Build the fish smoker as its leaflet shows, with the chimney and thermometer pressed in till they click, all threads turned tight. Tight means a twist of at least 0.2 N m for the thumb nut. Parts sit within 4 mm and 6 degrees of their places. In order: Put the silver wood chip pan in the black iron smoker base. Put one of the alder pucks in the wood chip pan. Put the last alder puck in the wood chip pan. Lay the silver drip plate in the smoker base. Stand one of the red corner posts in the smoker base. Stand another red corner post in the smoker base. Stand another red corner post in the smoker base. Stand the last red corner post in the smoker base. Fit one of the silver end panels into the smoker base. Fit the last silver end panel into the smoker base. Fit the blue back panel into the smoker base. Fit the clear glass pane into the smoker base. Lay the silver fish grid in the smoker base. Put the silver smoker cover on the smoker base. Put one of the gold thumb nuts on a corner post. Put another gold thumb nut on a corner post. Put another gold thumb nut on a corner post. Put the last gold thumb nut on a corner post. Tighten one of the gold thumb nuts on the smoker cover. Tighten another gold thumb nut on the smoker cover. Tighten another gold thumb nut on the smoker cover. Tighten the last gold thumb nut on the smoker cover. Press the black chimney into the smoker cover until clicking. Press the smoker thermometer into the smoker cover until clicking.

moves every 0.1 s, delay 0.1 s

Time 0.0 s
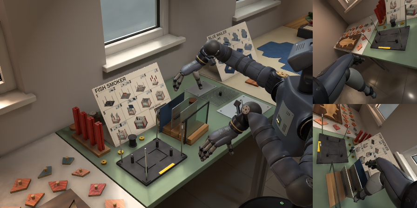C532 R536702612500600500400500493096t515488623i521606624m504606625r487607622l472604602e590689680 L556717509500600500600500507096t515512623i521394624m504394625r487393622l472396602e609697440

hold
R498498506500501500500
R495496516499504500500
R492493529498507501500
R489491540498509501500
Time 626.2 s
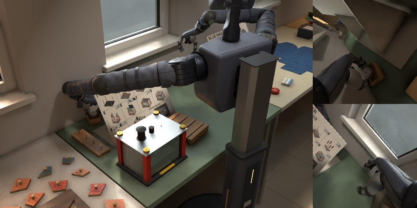C532 R541688692500600500413500549056t514511624i524582626m506582625r490540566l478539559e642644698 L414752636489597523410501456032t515476624i524427625m506430625r490460563l479461557e444671567

Lt501487497i499508498m500508497l501499498
Li499508499r500500497l500500498
R502500500 L500498500t501486497r500500497l500500498
R510499504500502500500 L500489500i499507499m499507498l500500498
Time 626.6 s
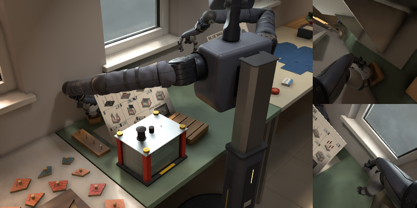C532 R542688692500600500413500549056t514511624i524582626m506582625r490540566l478539559e642644698 L414752636489597523410501456032t515477624i524428625m507431625r490460560l479460554e444671567

R521498509500505500500 L500478500
R535496515500507500500 L501469499r500499498l500499498
R545495519500509500500 L503464499500499500500
R553493523500511500500 L506458499500495500500
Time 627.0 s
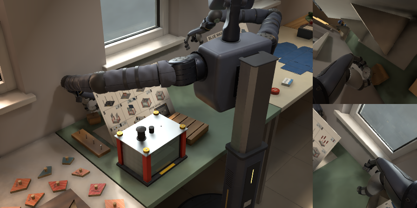C532 R553687697500600500417500556056t514511624i524582626m506582625r490540566l478539559e651645695 L414742636489597523410501456032t515477624i524428626m506431625r490459557l479459552e443667563

R556493526500512500500 L511453500499491500500r499499499l500499499
R558493526500511500500 L516450500499486500500e500475467
R558493526500510499500 L521450501500483500500e502477465
R555494523500507499500 L522453503500481500500r500498499e503483469
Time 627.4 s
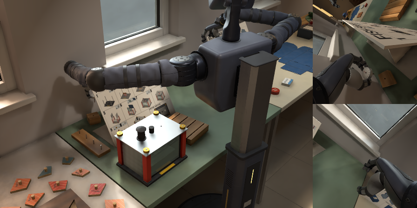C532 R577684708499600500428500569056t514511624i524582626m506582625r490540566l478539559e672649683 L419721636485597520419500442032t515477624i524428626m506431625r490458556l478458551e442658551

R550496519500504500500 L521458505500481499500e505488477
R542497516500503500500 L520461508500481499500t501484496i499508498
R534498513 L518463510500481499500t500485497i499507498
R525499509500501499500 L517464513500481499500t501483496i499508498m500508498
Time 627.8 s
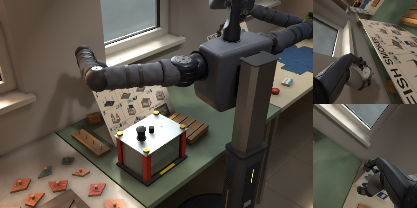C532 R598682716499600500432499574056t514511624i524582626m506582625r490540566l478539559e686652669 L428703639480597516438500421032t515477624i524428625m506431625r490457556l478458551e444652540

R517500506 L516465514500482499500t501481495i499509498m500509497
R508500503500501500500 L516465515500482499500t502479495i499510498m500510497
L517465514500481500500t501483495i499509498m500508497
L518465513500481500500t501485497i499508499m500507498e500482509
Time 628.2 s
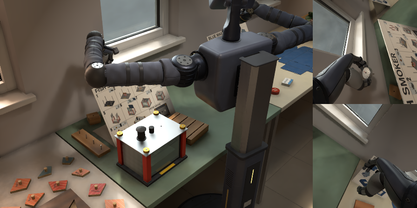C532 R604682718500600500433500574056t514511624i524582626m506582625r490540566l478539559e689653664 L435687645477597510462500407032t515476624i524428625m506431625r490457555l478458551e444648540

L519464511500480499500t501483495i499509498m500508497e500481512
L520462508500479499500t501481495i499510498m500509497e500483513
L522462506500479500500t501480495m500510497e501480515
L521464504501481500500
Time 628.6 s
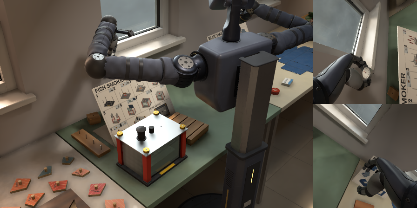C532 R604682718500600500433500574056t514511624i524582626m506582625r490540566l478539559e689653664 L444671649476597503492501400032t514477624i524428625m506431625r490457555l478458551e444641545

L519469502501483500500t502480495
L514477501500487500500
L509485500500491500500
L504493500500495499500t502483496i499509498m500508497
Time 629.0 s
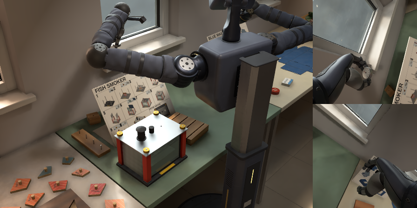C532 R604682718500600500433500574056t514511624i524582626m506582625r490540566l478539559e689653664 L451659649475597498514502401032t514476624i524428625m506431626r490457555l478458551e445633551

L501498500t501486497i499507499m500507498
hold
hold
hold
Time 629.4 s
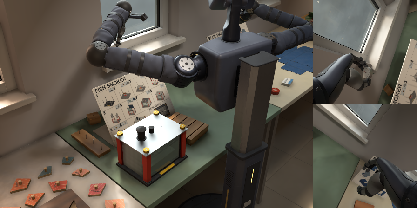C532 R604682718500600500433500574056t514511624i524582626m506582625r490540566l478539559e689653664 L451658649476597497517502402032t515477624i524428626m506431626r490457555l478458551e445631552

B496500506
B488500516
B480499529
L501498494 B472499541
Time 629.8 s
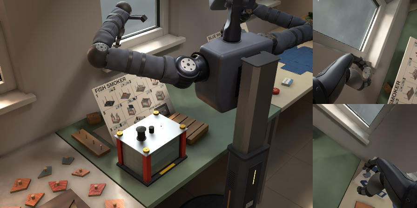C532 R601683717500600500431500572056t514511624i524582626m506582625r490540566l478539559e689653664 L451659644476597496520501402032t515477624i524428626m506431626r490457555l478458551e447631548

R500497496 B465498551
B459498559
R500499499 L501499498 B455497566
L501499499 B451497571
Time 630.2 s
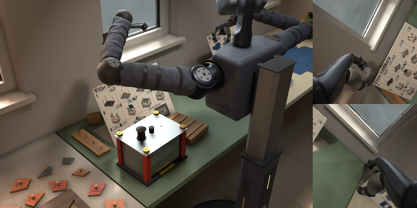C532 R587682704500600500420500560056t514511624i524582626m506582625r490540566l478539559e683653667 L451658608477597493536501407032t515477624i524428626m506431626r490457555l478458551e461632516

B447496575
R501500499 B446496577
B446496577
R501500500 B448496574
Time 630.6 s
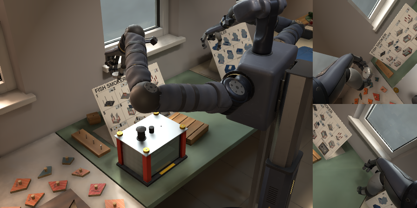C532 R571682684500600500408500540056t514511624i524582626m506582625r490540566l478539559e673653670 L461658558479597488556502417032t515477624i524428626m506431626r490457555l478458551e491632472

B450496570
B454497564
L500500502499500500500 B459498556
B465498548
